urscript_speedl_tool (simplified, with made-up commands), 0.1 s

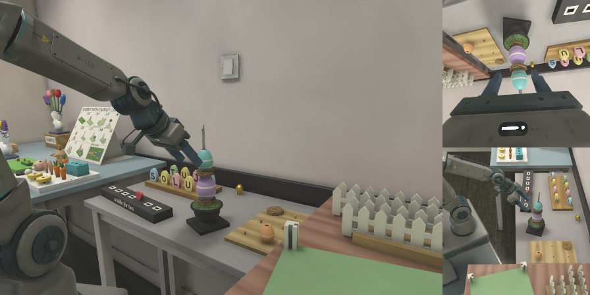R -93 171 724, 46 76 46, -70 0 72, 64. Base. Camera 381, -1 19 98, 100 4 0

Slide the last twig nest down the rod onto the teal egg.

speedl(in_tool([0.000, 0.000, 0.000, 0.00, 0.00, 0.00]), a=5)
rq_move(106)
set_base([0.000, 0.000, 0.00])
